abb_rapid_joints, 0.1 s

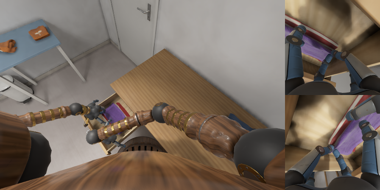R joints -23 35 -94 79 28 -99 168, 263 205 707, 24 -28 -93, 48 -80 36, 1, tips 0 -6 180, 116 0 177, 0 14 178, -116 0 177. L joints 84 69 -145 106 42 -29 -10, 432 349 708, 24 -28 -93, -42 83 -36, 1, tips 0 7 179, 115 0 177, 0 -14 179, -116 0 177. Torso joints 474. Base. Head 0 63. Camera 97 5 1698, 45 0 -89, 0 -100 0
T_ROB_R: MoveAbsJ [-22.8,35.4,-93.7,78.6,28.1,-98.6,167.8], vmax, fine, tool0;
T_ROB_R: g_MoveTo 0.6;
T_ROB_R: Set_thumb [0.0,-6.3,179.5];
T_ROB_R: Set_index [115.7,-0.1,177.4];
T_ROB_R: Set_middle [0.0,13.9,178.1];
T_ROB_R: Set_ring [-115.9,0.2,176.6];
T_ROB_L: MoveAbsJ [83.6,68.6,-144.9,105.8,42.4,-28.8,-10.4], vmax, fine, tool0;
T_ROB_L: g_MoveTo 0.6;
T_ROB_L: Set_thumb [0.0,6.6,179.3];
T_ROB_L: Set_index [115.4,-0.2,177.0];
T_ROB_L: Set_middle [-0.3,-13.7,179.1];
T_ROB_L: Set_ring [-115.5,-0.1,176.8];
Set_torso [473.7];
Set_base [0.0,0.0,0.0];
Set_head [0.1,63.0];

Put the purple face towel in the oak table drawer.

T_ROB_R: MoveAbsJ [-23.6,35.6,-93.3,78.2,28.2,-99.1,168.0], vmax, fine, tool0;
T_ROB_R: g_MoveTo 0.0;
T_ROB_R: Set_thumb [0.0,-4.3,174.5];
T_ROB_R: Set_index [129.7,-0.1,169.4];
T_ROB_R: Set_middle [0.0,6.9,172.6];
T_ROB_R: Set_ring [-129.9,0.2,169.6];
T_ROB_L: MoveAbsJ [83.8,68.7,-145.2,105.5,42.5,-27.8,-10.8], vmax, fine, tool0;
T_ROB_L: g_MoveTo 0.0;
T_ROB_L: Set_thumb [0.0,5.1,174.3];
T_ROB_L: Set_index [129.4,-0.2,169.5];
T_ROB_L: Set_middle [-0.3,-5.2,172.1];
T_ROB_L: Set_ring [-128.0,-0.1,170.3];
Set_head [0.2,63.0];
